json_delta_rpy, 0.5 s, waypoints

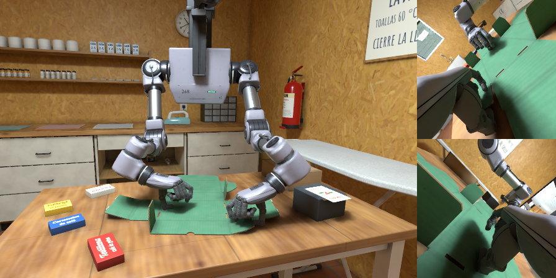R 512 -35 14, 12 40 -91, -7 92 40, 24, tips 15 19 108, 23 73 110, 5 43 74, -11 40 66, -27 38 60. L 607 164 6, 17 -17 -97, 1 99 -17, 24, tips 15 -20 108, 23 -73 110, 5 -44 75, -11 -40 66, -27 -37 59. Base. Camera 1299 66 380, -98 -2 -17, -2 100 2

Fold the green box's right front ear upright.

{"right": {"position": {"x": -0.6, "y": 0.0, "z": -2.1}, "rotation": {"roll": 0.5, "pitch": 0.2, "yaw": 0.1}, "thumb": {"thumb_x": 1.1, "thumb_y": 0.0, "thumb_z": 0.0}, "index": {"index_x": 0.1, "index_y": 0.5, "index_z": 0.7}, "middle": {"middle_x": 0.0, "middle_y": 0.1, "middle_z": 0.0}, "little": {"little_x": 0.0, "little_y": 0.0, "little_z": -0.1}}, "left": {"position": {"x": 0.3, "y": -30.4, "z": 36.8}, "rotation": {"roll": -3.9, "pitch": -2.5, "yaw": -0.9}, "thumb": {"thumb_x": 0.0, "thumb_y": -0.1, "thumb_z": 0.0}, "index": {"index_x": 0.6, "index_y": 0.2, "index_z": 0.4}, "middle": {"middle_x": 0.0, "middle_y": 0.0, "middle_z": 0.1}, "ring": {"ring_x": 0.0, "ring_y": -0.1, "ring_z": 0.0}, "little": {"little_x": -0.2, "little_y": 0.3, "little_z": -0.3}}}
